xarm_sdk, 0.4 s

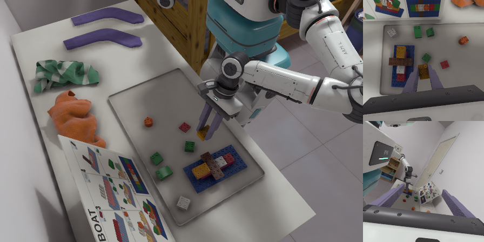R 347 -195 396, 21 98 -7, 91 -17 38, 128. L 375 294 87, 31 4 -95, 17 -99 1, 30. Base. Camera 668 667 814, -28 -50 -82, -88 48 0
right.set_servo_cartesian([346.8, -194.7, 395.7, 100.4, -67.6, 158.2])
right.set_gripper_position(850)
left.set_servo_cartesian([375.5, 294.4, 86.6, 179.5, -18.4, 9.7])
left.set_gripper_position(201)
base.move(0.0, 0.0, 0.0)

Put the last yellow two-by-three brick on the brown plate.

right.set_servo_cartesian([346.7, -194.5, 395.9, 100.5, -67.5, 158.0])
left.set_servo_cartesian([342.3, 372.9, 80.9, 179.9, -18.5, 1.5])
left.set_gripper_position(0)
